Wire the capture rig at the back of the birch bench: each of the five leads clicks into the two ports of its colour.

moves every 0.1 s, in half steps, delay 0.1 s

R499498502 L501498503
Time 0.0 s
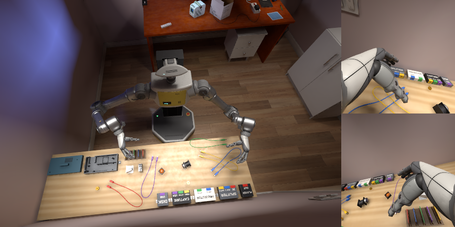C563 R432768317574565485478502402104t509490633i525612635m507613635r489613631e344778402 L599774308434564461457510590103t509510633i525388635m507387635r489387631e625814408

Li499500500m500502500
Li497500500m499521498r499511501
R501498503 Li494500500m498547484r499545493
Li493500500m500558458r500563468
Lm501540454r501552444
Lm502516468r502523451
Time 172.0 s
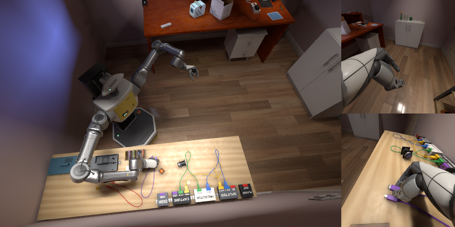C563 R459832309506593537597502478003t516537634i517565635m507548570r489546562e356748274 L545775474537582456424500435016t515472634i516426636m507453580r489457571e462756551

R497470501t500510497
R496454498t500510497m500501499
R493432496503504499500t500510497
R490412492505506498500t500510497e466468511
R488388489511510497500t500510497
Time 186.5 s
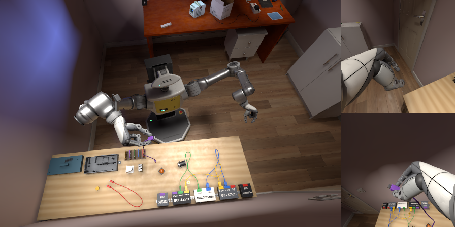C563 R474655298586551497496500400004t516536634i517565635m507549568r489547560e384696358 L640775369501582443400500497016t515472634i516426636m507453580r489457571e624756480

Rt499510497 B507513487
Rt499510497 B507513487
Rt499510497 B507512487
Rt499510497 B506511488
Rt499510497 B506511489
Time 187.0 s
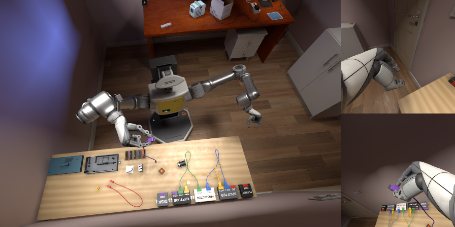C563 R474655296586551493491500400004t516536634i517565635m507549568r489547560e388696360 L644775359498582443400500502016t515472634i516426636m507453580r489457571e634756471

Rt499510497 B506511489
Rt499510497 B506511489
Rt499510497 B506511489
Rt499510497 B506510489
Rt499510497 B505510490
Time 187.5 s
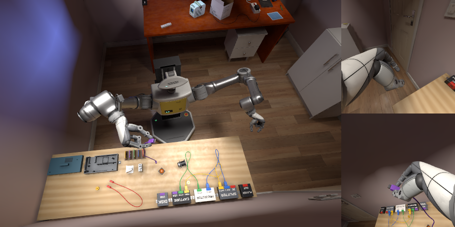C563 R474655295585551489487500401004t516536634i517565635m507549568r489547560e391696363 L647775350496582443400500507016t515472634i516426636m507453580r489457571e641756463

Rt499510497 B505509490
Rt499510497 B505509490
Rt499510497 B505509491
Rt498510497 B505509492
Rt498510497 B504508492
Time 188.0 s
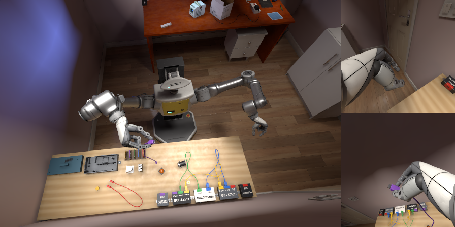C563 R474655294585551485483500401004t516536634i517565635m507549568r489547560e393696365 L649775342494582443401500511016t515472634i516426636m507453580r489457571e647756455

Rt498510497 B504507492
Rt498510497 B504507492
Rt498510497 B504507493
Rt498510497 B503507493
Rt498510497 B503506494
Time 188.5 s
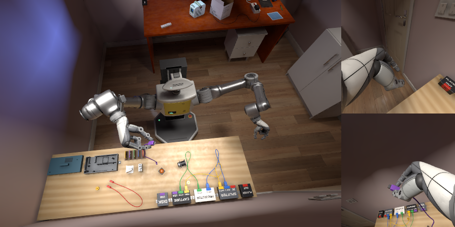C563 R474655293584551483480500402004t516536634i517565635m507549568r489547560e396696366 L650775336492582443401500514016t515472634i516426636m507453580r489457571e652756449

Rt498510497 B503505494
Rt498510497 B503505495
Rt498510497 B503505495
Rt498510497 B503505496
Rt498510497 B502504496
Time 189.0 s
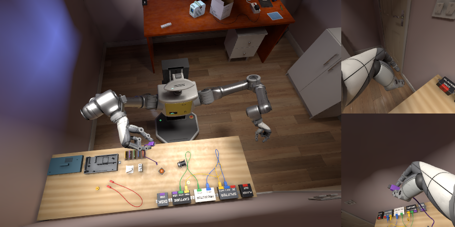C563 R474655292584551481478500402004t516536634i517565635m507549568r489547560e397696367 L651775332491582443401500516016t515472634i516426636m507453580r489457571e656756445

Rt498510497 B502503496
Rt498510497 B501503497
Rt498510497 B501503497
Rt498510497
Rt498510497 B501502498
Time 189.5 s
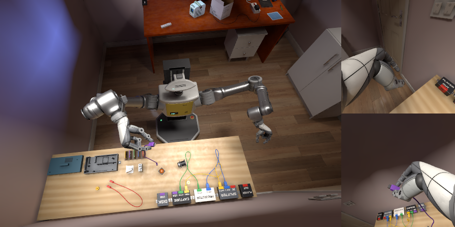C563 R475655292584551480477500403004t516536634i517565635m507549568r489547560e398696368 L652775329490582444401500517016t515472634i516426636m507453580r489457571e658756442

Rt498510497
Rt498510497
Rt498510497 B501500500
Rt498510497
Rt498510497
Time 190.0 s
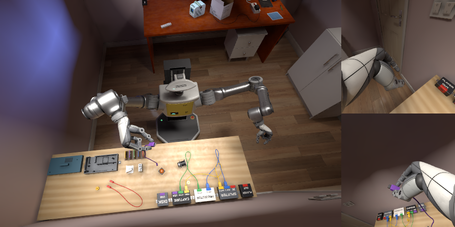C563 R475655292584551480477500403004t516536634i517565635m507549568r489547560e399696368 L652775329490582444402500517016t515472634i516426636m507453580r489457571e658756441

Rt498510497
Rt498510497
Rt498510497
Rt498510497
Rt498510497
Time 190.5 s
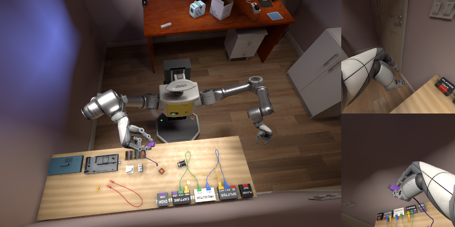C563 R475655292584551480477500403004t516536634i517565635m507549568r489547560e399696368 L652775328490582444402500517016t515472634i516426636m507453580r489457571e658756441

Rt498510497
Rt498510497
Rt498510497
R500498500500504500500t498510497
R504498493500510500500t498510497
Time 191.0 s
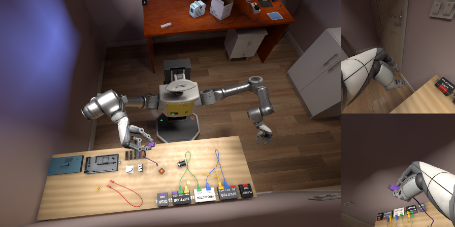C563 R475655292584551479476500403004t516536634i517565635m507549568r489547560e399696368 L652775328490582444402500517016t515472634i516426636m507453580r489457571e658756441

R510498490500520500500t498510497
R515500485500528500500t498510497
R519498483500536500500t498511496i502488496
R518498480500544500500t498514496i502485495
R521498479499550502500t499517494i503483493
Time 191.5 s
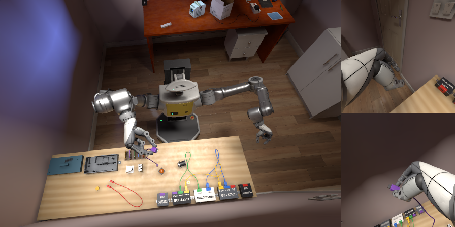C563 R478655286576551460454500411004t516536634i517564635m507549568r489547560e403692370 L652775328490582444402500517016t515472634i516426636m507453580r489457571e658756441

R521498478499554502500t499519493i503481492
R521498478500556500500t499522492i504479492
R522498476500558500500t500525490i504478490e601454512
R522500476500558500500t500525490e613460505
R522502476500556500500t500524491e622472494
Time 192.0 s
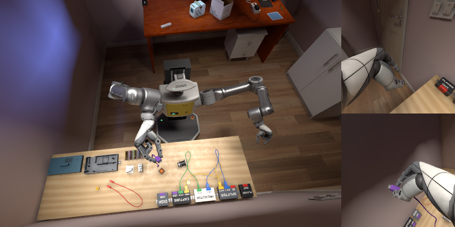C563 R483655278548551429417500444004t516537634i518564635m507549568r489547560e423680374 L652775328490582444402500517016t515472634i516426636m507453580r489457571e658756441

R522508473501556503500t500524491
R521514470501556503500t500524491
R518540480500546500500t500524491
R513576501498530499500t500524491
R502602529500516500500t499520493i503481493
